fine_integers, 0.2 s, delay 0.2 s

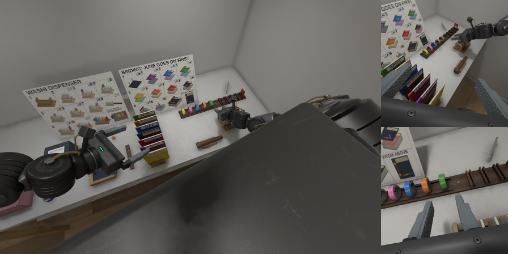R 476 -446 897, 79 -12 -60, -16 -99 -1, 38. L 378 26 1159, 29 -80 -53, -95 -30 -6, 110. Base. Camera 108 -34 1605, 43 -25 -87, -50 -87 0
47558,-44575,89656,27470,-2261,13648,3794,37830,2595,115885,18783,-14318,11021,11000,0,0,0

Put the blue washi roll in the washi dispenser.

53851,-37098,89223,27530,-2249,13521,3794,37809,2608,115890,18776,-14317,11025,11000,-3,-2,3
